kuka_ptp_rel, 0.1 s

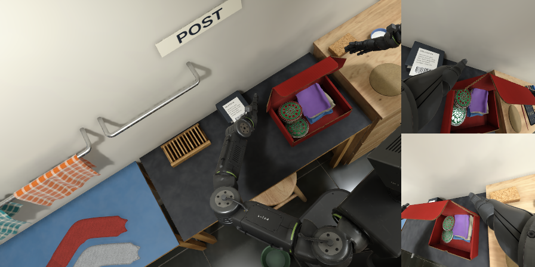R joints 37 94 -65 94 151 -43 11, 427 -404 251, -3 91 -42, 83 -21 -51, 25, tips 47 87 63, 22 120 82, 4 129 86, -14 122 82, -33 103 72. L joints 75 27 -101 79 129 -24 50, 545 -64 228, -38 -88 -29, -82 18 55, 23, tips 47 -87 62, 22 -118 85, 4 -129 86, -15 -122 82, -33 -104 71. Torso joints 823. Base. Camera 138 340 1502, 38 -10 -92, -67 -72 -19

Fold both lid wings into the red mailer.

R: PTP_REL {A1 -0.45, A2 -0.57, A3 -0.28, A4 0.08, A5 0.12, A6 0.87, A7 1.68}
R: GRIP(24.7)
L: GRIP(23.2)
